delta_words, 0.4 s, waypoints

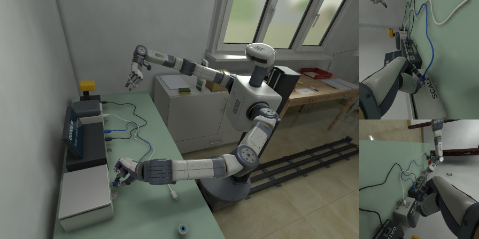R -237 469 927, -56 71 -43, 61 0 -79, 17, tips 15 24 124, 15 69 125, 7 43 74, -10 40 66, -21 40 59. L -161 585 391, -65 72 -24, 35 1 -94, 2, tips 16 -35 124, 16 -59 125, 6 -45 62, -10 -43 56, -22 -42 51. Base. Camera 638, 7 58 81, 99 -11 0

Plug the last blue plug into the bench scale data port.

R left 1 down 1 close 1t500500500i500499501m500500500r500500500l500500500 L left 4 down 1 near 3 tipaway 0 close 2t503467484i507533482m500500500r500501500l500500501 B500500500
